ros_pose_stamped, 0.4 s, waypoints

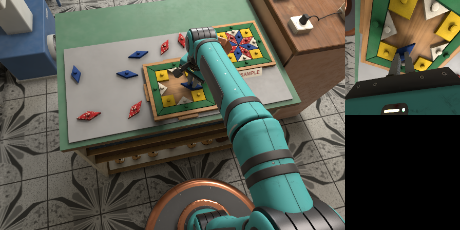R 594 -28 56, -1 0 -100, 80 60 -1, 12. Base. Camera 147 191 815, 39 -14 -91, -22 -97 5
pose: {position: {x: 0.5943, y: -0.0284, z: 0.0564}, orientation: {x: -0.447, y: -0.894, z: 0.003, w: 0.002}}
gripper: {position: 0.0123}
base: {forward: 0.0000, left: 0.0000, turn_left: 0.000}

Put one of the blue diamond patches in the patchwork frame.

pose: {position: {x: 0.5940, y: -0.0282, z: 0.0402}, orientation: {x: -0.443, y: -0.896, z: 0.003, w: 0.001}}
gripper: {position: 0.0003}
base: {forward: 0.0002, left: 0.0001, turn_left: 0.000}
